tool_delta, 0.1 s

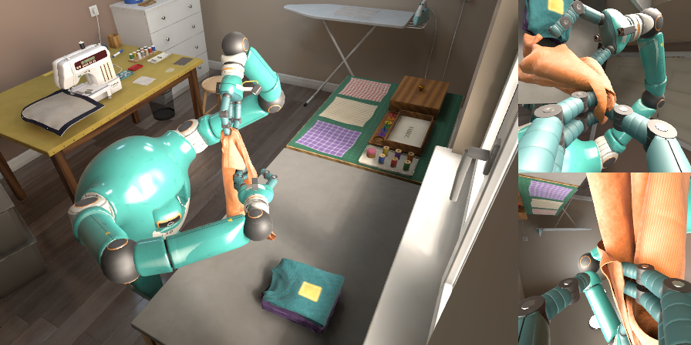R -45 658 821, -4 15 99, -100 -1 -4, 32, tips 0 -25 145, 12 24 146, -12 24 146. L -111 536 851, -12 74 -66, -22 -67 -71, 0, tips 0 5 142, 12 -7 145, -12 -7 145. Base. Camera 1066, -3 62 78, 100 5 0

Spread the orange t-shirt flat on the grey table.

R500502501500500500492t500505501i500496501m500495501 L500500500t500485492i500514494m500512494 B500500500
